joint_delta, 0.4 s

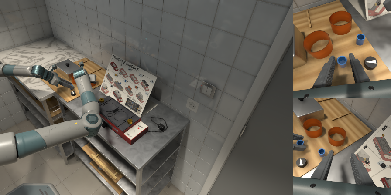R joints 76 14 -71 87 -124 63 23, 766 113 121, 50 50 -71, 73 -68 3, 48. L joints 56 56 -63 117 -140 65 49, 693 274 38, 69 -16 -71, -23 -97 0, 39. Torso joints 713. Base. Camera 170 -940 981, 58 50 -65, 69 -72 5

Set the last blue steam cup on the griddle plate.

R500492498502492504511500 L507501502501509505498482 B500500500
